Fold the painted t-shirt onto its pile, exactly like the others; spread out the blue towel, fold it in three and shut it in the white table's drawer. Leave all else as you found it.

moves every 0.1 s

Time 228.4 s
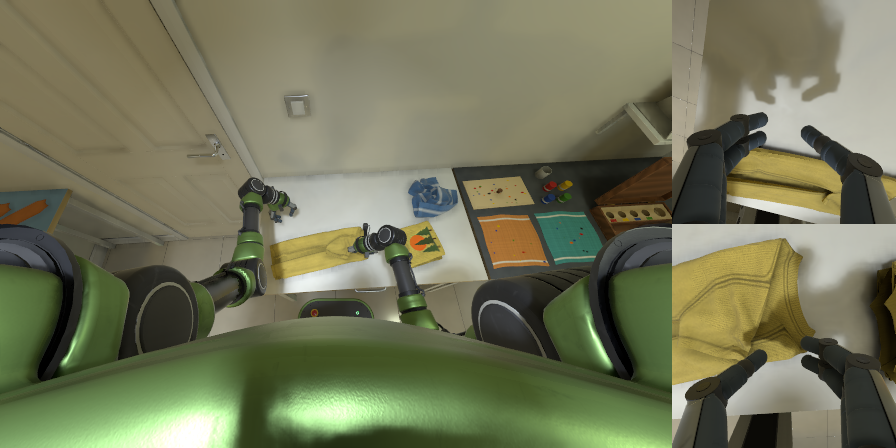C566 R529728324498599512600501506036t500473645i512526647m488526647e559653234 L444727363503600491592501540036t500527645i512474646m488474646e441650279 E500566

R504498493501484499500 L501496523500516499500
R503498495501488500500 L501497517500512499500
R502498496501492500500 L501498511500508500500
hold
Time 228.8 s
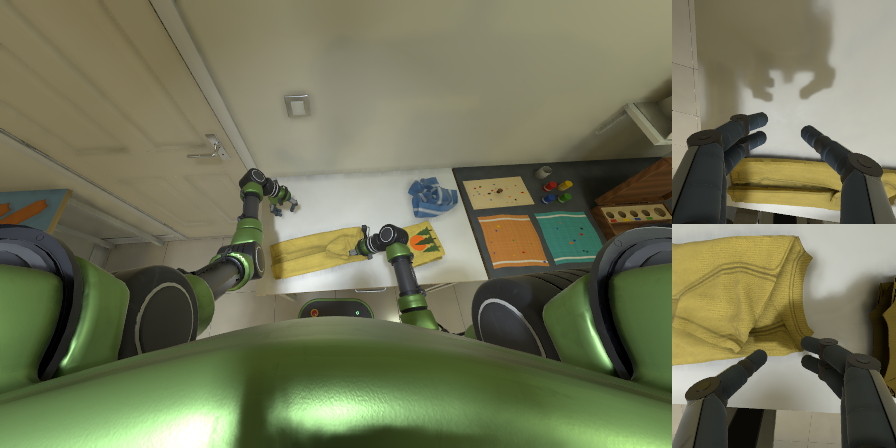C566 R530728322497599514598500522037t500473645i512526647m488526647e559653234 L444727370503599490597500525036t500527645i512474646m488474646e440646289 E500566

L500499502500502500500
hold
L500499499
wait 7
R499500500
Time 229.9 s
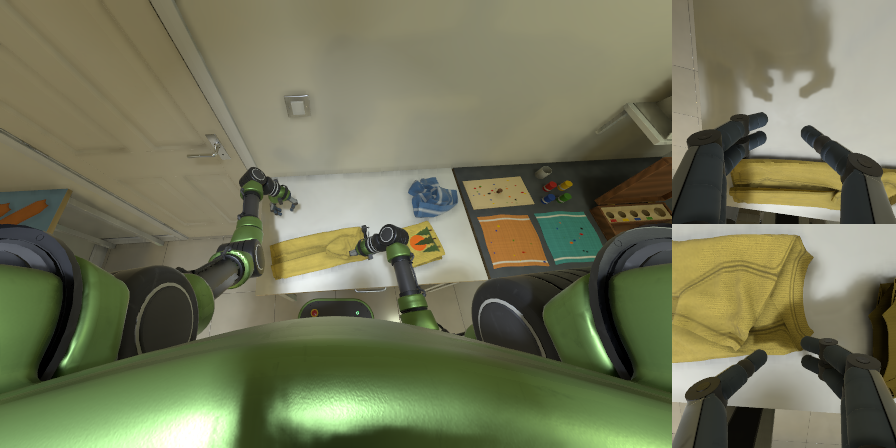C566 R530728322497599514597500523037t500473645i512526647m488526647e559653234 L444727370503599490597500524036t500527645i512474646m488474646e440645290 E500566

R498500500 B500498500
R497500500 B500497500
R497500500 B499496500
R496500500 B499496500
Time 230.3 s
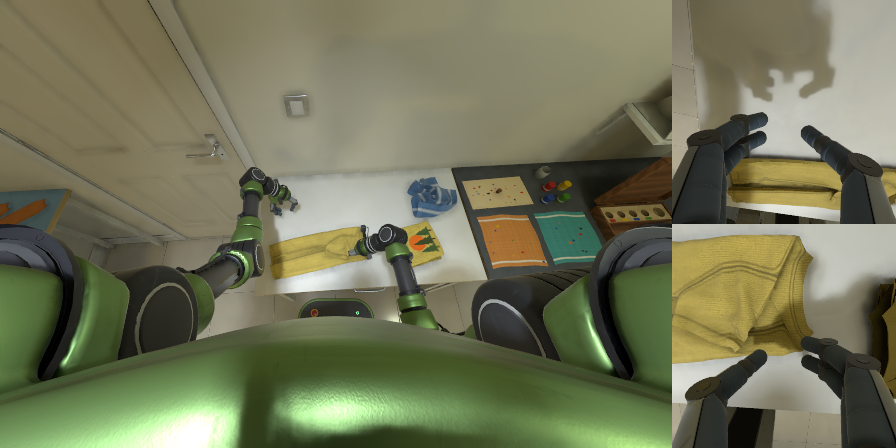C566 R529728322497599514597500523037t500473645i512526647m488526647e559653235 L444727370503599490597500524036t500527645i512474646m488474646e439645290 E500566

R494499500 B499495500
R493499500 B499494500
R492499500 B499493500
R491500501 L501499499 B499492500
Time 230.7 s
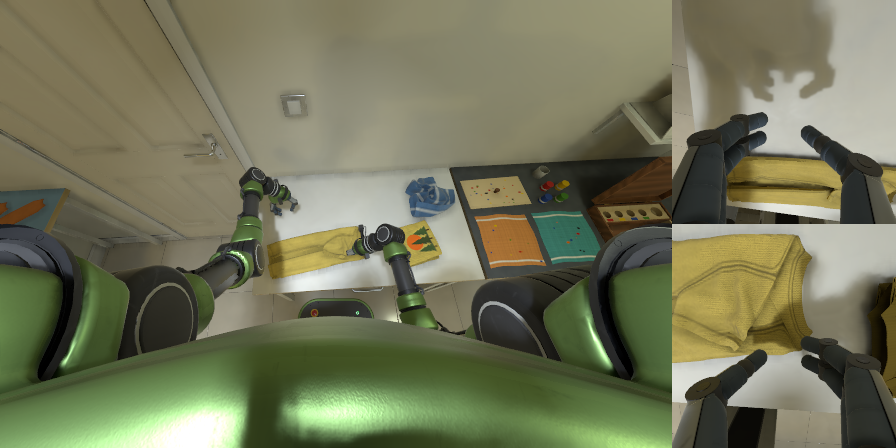C566 R527728322497599514597500523037t500473645i512526647m488526647e559653235 L444727370503599490597500524036t500527645i512474646m488474646e439645290 E500566

R490500501 B499492500
R489500501 B498491500
R487500501 B498490500
R486499501 B498489500
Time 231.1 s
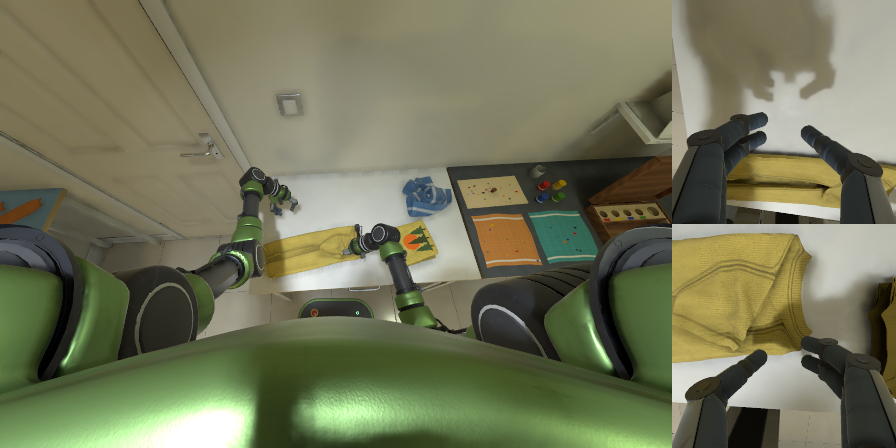C566 R523728323497599514597500523037t500473645i512526647m488526647e560654237 L444727370503599490597500524036t500527645i512474646m488474646e439645290 E500566

R486499502 B498489500
R485499502 B498488500
R484499502 B498488500
R483500502 L500499499 B498487500
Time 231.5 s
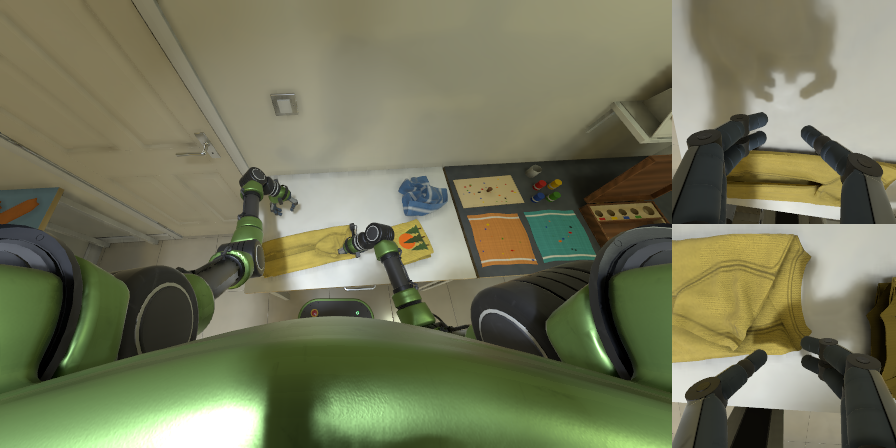C566 R518728324497599514597500523037t500473645i512526647m488526647e560654239 L444727370502599490597500524036t500527645i512474646m488474646e439645290 E500566

R482500502 B497486500
R481500502 B497485500
R481499502 B497485500
R480499503 B498485500
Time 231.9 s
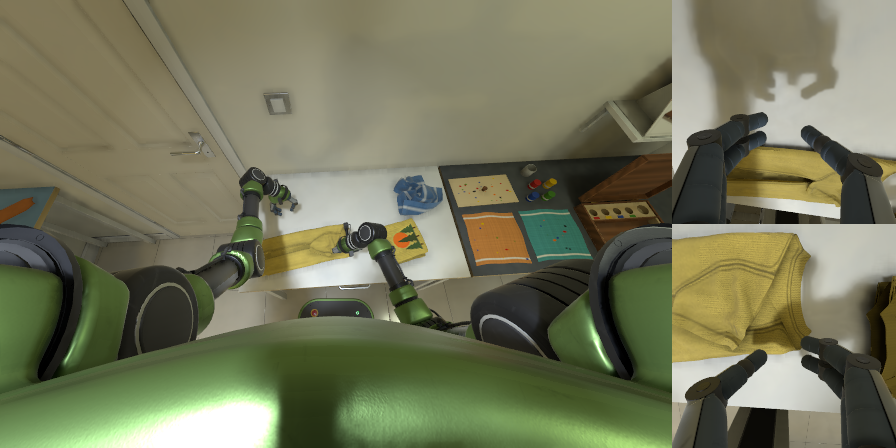C566 R513728325497599514597500523037t500473645i512526647m488526647e560654241 L444726370503599490597500524036t500527645i512474646m488474646e440645290 E500566

R479499503 B497484500
R479500503 B497484500
R478500503 B497484500
R478499503 B497484500
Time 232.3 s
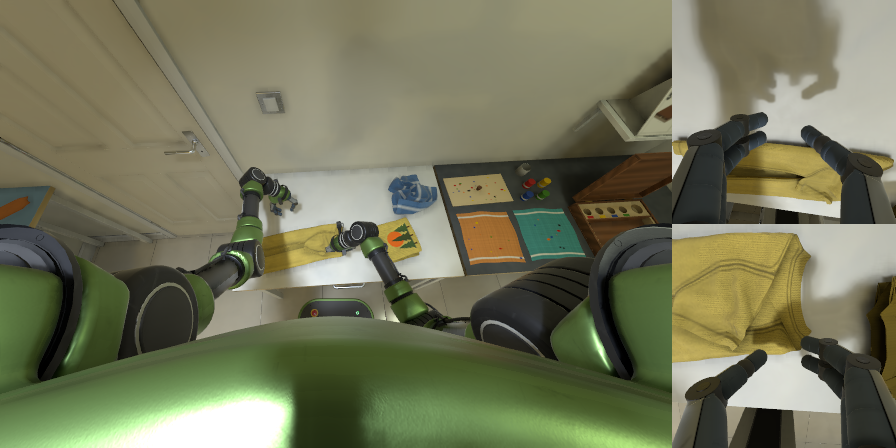C566 R505728326497599514597500523037t500473645i512526647m488526647e559654245 L444726370502599490597500524036t500527645i512474646m488474646e439645290 E500566

R477499503 B497483500
R477499502 B497482500
R477499503 B497482500
R477499503 B497482500
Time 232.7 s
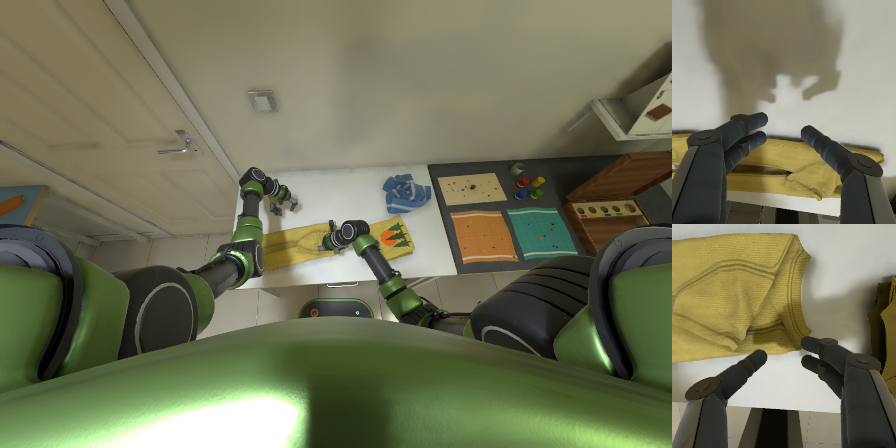C566 R498728327497599514597500523037t500473645i512526647m488526647e557655249 L444727370502599490597500524036t500527645i512474646m488474646e439645290 E500566

R477500503 B497482499
R477499504 B497482499
R477500503 B497483500
R477499503 B497483501
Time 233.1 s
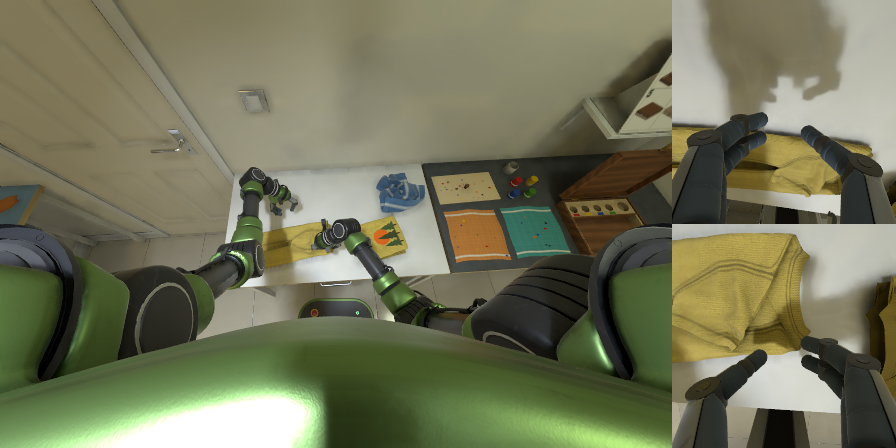C566 R490728328497599514597500523037t500473645i512526647m488526647e554655253 L444726370502599490597500524036t500527645i512474646m488474646e439645290 E500566

R476499503 B497482500
R476499503 B496482500
R477499503 B497482500
R478499503 B497483500
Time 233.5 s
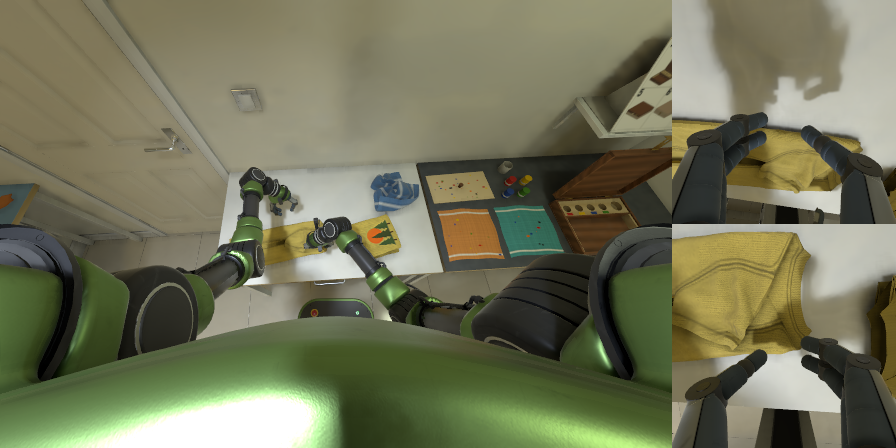C566 R483728330497599514597500523037t500473645i512526647m488526647e551654257 L444726370503599490597500524036t500527645i512474646m488474646e439645290 E500566

R477499503 B497483500
R478500503 B497484500
R478499503 B497484500
R479499503 B497484500
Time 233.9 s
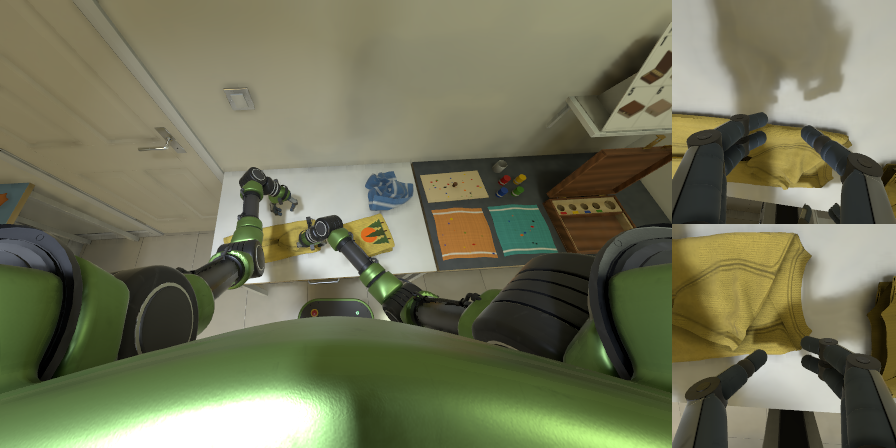C566 R476728331497599514597500523037t500473645i512526647m488526647e548654261 L444727370503599490597500524036t500527645i512474646m488474646e439645290 E500566

R479499503 B497484500
R480499502 B497484500
R480499502 B497485499
R481499502 B498486500
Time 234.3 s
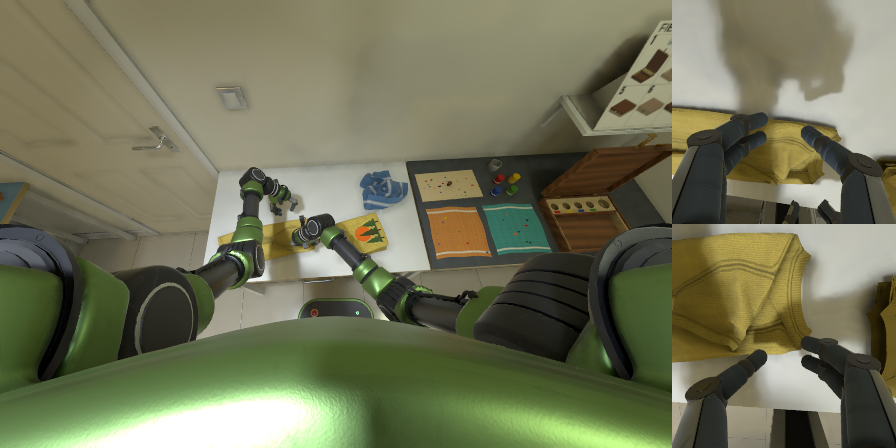C566 R469728332497599514597500523037t500473645i512526647m488526647e543653265 L444726370502599490597500524036t500527645i512474646m488474646e439645290 E500566

R482499502 B498487500
R482499503 B498487500
R483500502 B498487500
R484499502 B498488500
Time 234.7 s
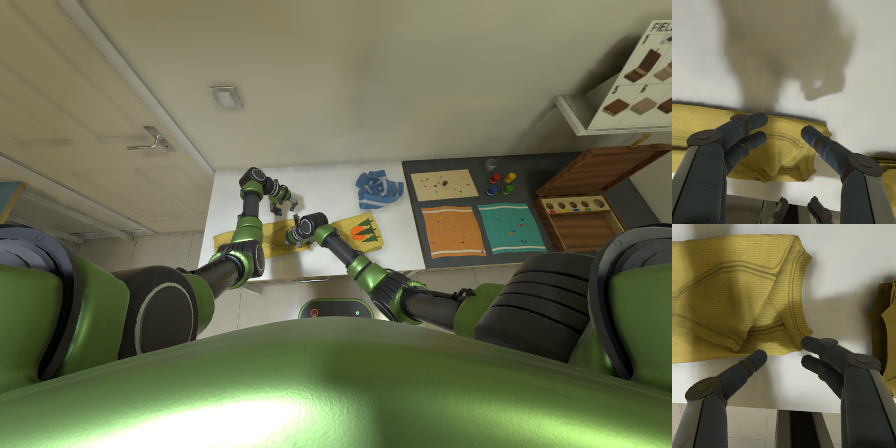C566 R464728333497599514597500523037t500473645i512526647m488526647e541651268 L444727370503599490597500524036t500527645i512474646m488474646e440645290 E500566

R486500501 B498489500
R487499502 B498490500
R487499501 B498490500
R488499501 B498491500
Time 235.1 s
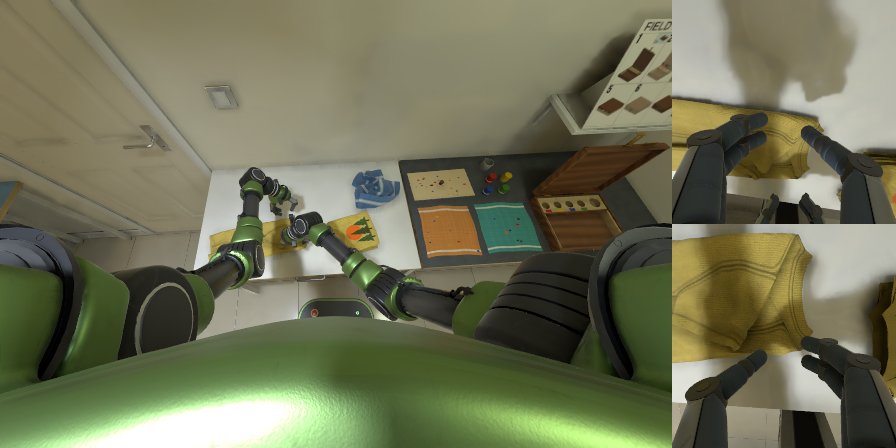C566 R459728333497599514597500523037t500473645i512526647m488526647e537650270 L444727370503599490597500524036t500527645i512474646m488474646e439645290 E500566

R489499501 B498492500
R490499501 B499493500
R491499501 B499493500
R492499501 B499494500
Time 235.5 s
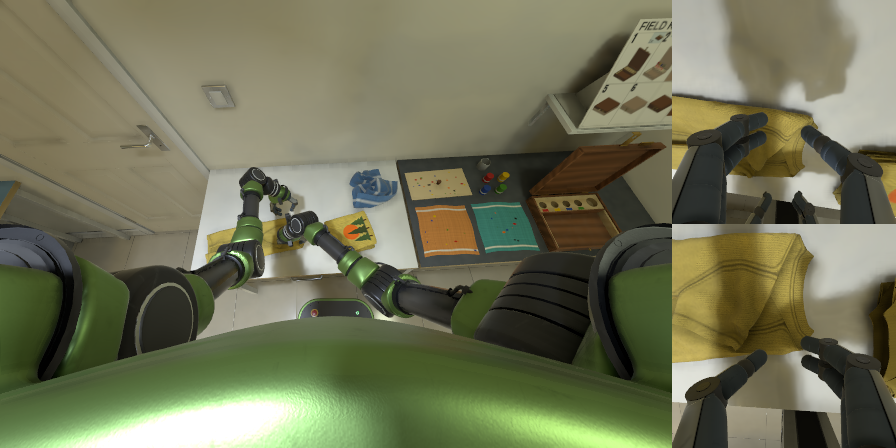C566 R456728334497599514597500523037t500473645i512526647m488526647e534649272 L444727370503599490597500524036t500527645i512474646m488474646e440645290 E500566

R494499501 B499495500
R495499500 B499496500
R496500499 B500497500
B500498500
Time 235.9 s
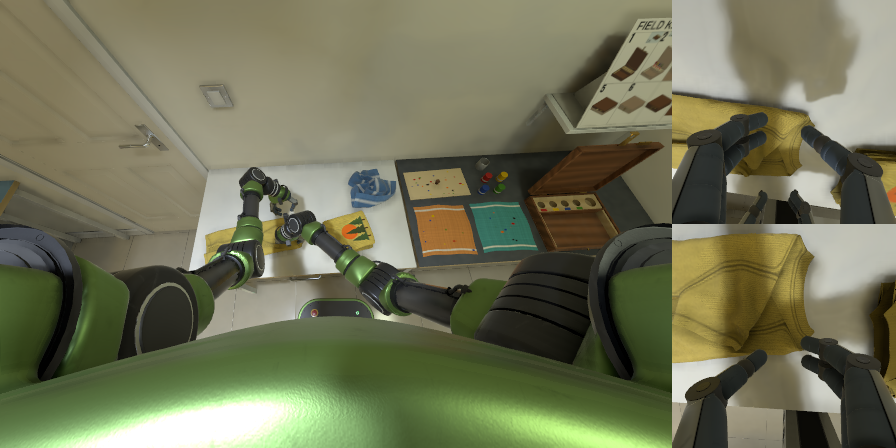C566 R454728334497599514597500523037t500473645i512526647m488526647e533648273 L444726370503599490597500524036t500527645i512474646m488474646e440645290 E500566

R498499499
R499499500
hold
hold
